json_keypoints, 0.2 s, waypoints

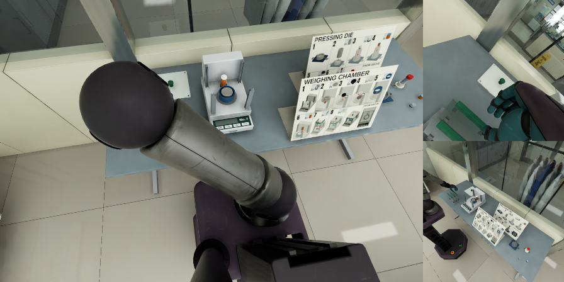R 471 272 173, 4 1 -100, 99 17 4, 21, tips 15 29 124, 21 65 126, 4 65 125, -12 65 122, -28 67 109. Base. Camera 2 146 845, 42 -7 -90, -16 -99 0
{"arm": {"points": [466.1, 270.5, 292.8, 450.8, 268.3, 172.1, 491.1, 275.1, 173.8], "thumb": [15.1, 29.2, 124.5], "index": [20.9, 65.0, 125.6], "middle": [3.9, 65.1, 124.9], "ring": [-12.4, 65.1, 121.7], "little": [-27.7, 67.5, 109.3]}, "base": [0.0, 0.0, 0.000]}

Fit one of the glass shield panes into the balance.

{"arm": {"points": [467.0, 272.1, 265.6, 451.7, 269.8, 144.9, 492.0, 276.6, 146.6], "thumb": [15.2, 28.9, 124.5], "index": [20.9, 65.2, 125.2], "ring": [-12.5, 65.0, 121.7], "little": [-27.5, 67.8, 109.5]}, "base": [0.0, -0.4, 0.000]}
